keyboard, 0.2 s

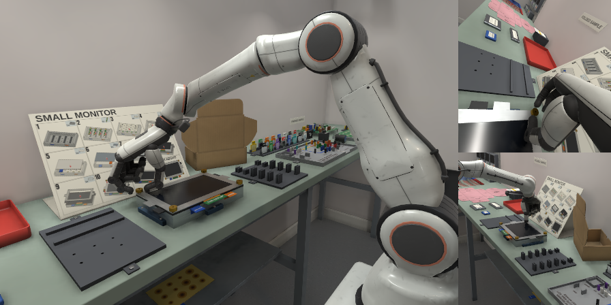R -258 298 712, -4 100 0, -96 -4 -28, 12, tips 24 43 154, 25 91 157, 9 62 105, -14 57 94, -30 55 85. Base. Camera 339, 0 25 97, 100 2 0

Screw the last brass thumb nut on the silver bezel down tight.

> a1 s1 q18 x1
